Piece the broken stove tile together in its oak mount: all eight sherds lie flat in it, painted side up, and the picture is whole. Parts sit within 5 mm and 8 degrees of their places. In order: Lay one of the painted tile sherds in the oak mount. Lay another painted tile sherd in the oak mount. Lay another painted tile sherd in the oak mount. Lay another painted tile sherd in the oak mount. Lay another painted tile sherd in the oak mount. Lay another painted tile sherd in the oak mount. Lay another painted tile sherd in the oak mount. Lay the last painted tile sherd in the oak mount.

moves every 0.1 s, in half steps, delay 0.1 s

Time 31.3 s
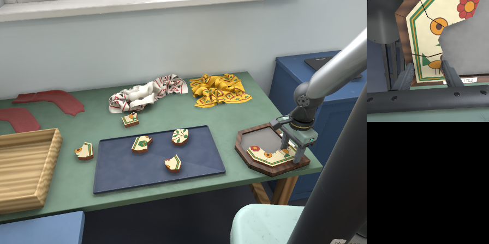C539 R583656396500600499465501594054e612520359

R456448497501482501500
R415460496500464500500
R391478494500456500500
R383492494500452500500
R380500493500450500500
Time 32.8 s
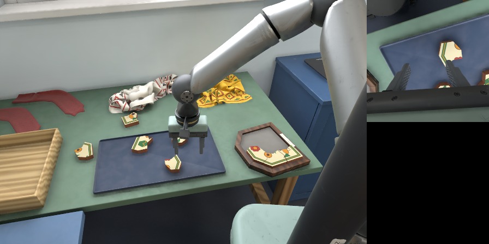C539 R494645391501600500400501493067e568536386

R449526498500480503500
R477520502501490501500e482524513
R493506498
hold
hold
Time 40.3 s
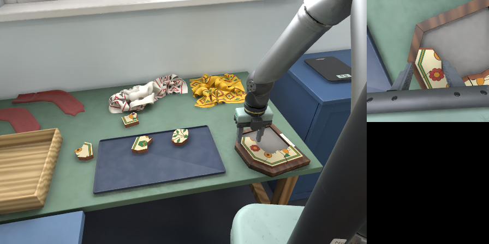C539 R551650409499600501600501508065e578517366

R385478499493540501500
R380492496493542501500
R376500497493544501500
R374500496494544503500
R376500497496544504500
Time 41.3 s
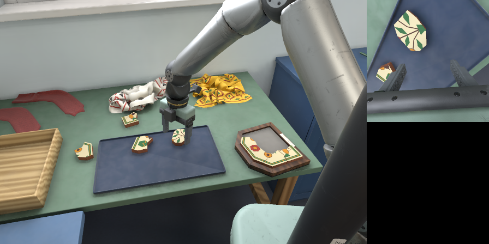C539 R482645409491599491571500430085e539530370

R374500499495544507500
R375498500497544506500
R375500500498544507500
R374500502500544508500
R374500502498544507500
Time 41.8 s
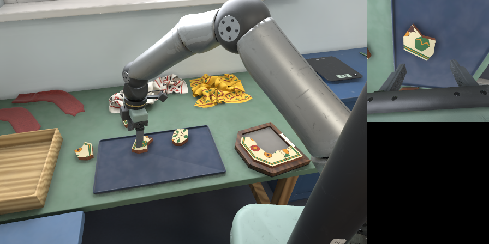C539 R447645409482598493535500406085e519543367

R374500502498544507500
R375502503500544508500
R384508504502542509500
R415522502503530506500
R448532502501518504500
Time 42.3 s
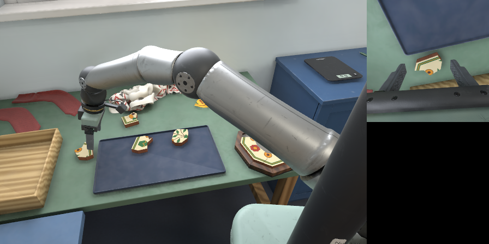C539 R416645409476597500498500400085e503562362

R477522505500510503500
hold
R500500503501500501500
hold
R500504500
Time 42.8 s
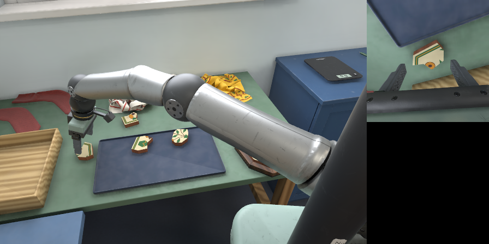C539 R409650409474597503489500401085e499572361

R500516500
R499532501
R499540501
R499538501
R500522500
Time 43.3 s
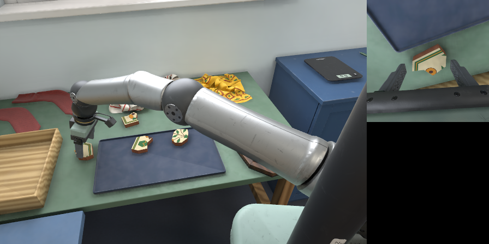C539 R409657409474597503489500401085e498577362

R500508500
hold
hold
R500500500500500500475
hold
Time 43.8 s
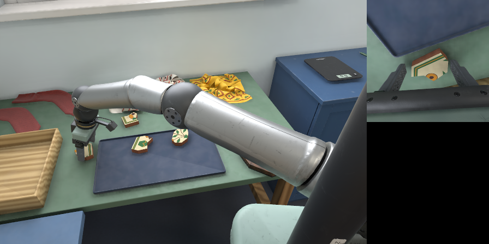C539 R409659409474597503489500401085e498578362

hold
hold
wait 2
R500474500
R507448502500498500500
R538436506500488500500
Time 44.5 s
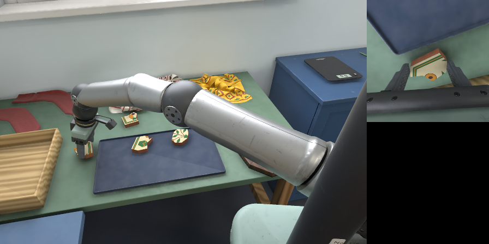C539 R409655410474597503490500401070e498577362

R575444507500478500500
R603462509500470500500e572388529
R616486508500464500500
R618498511499462499500
R620500509499462499500
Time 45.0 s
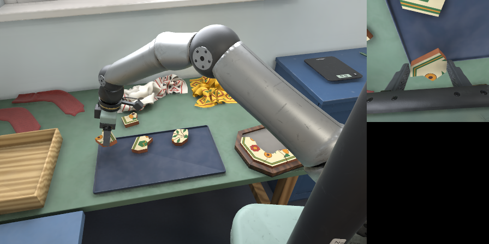C539 R433645412474596497516501401070e514550367

R621502511499464499500
R621500511499464499500
R621500511499462499500
R621500511500462500500
R623500512500464500500e581476523
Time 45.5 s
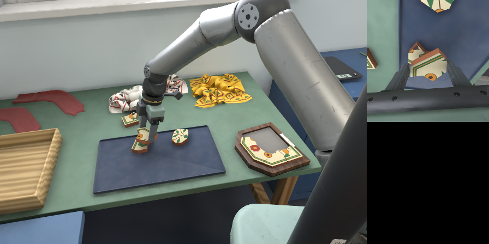C539 R467645414477596488550501413070e535537374

R623500512499464499500e578482523
R620502512499462499500
R620502512499462499500
R621500511499464499500
R621500511499464499500
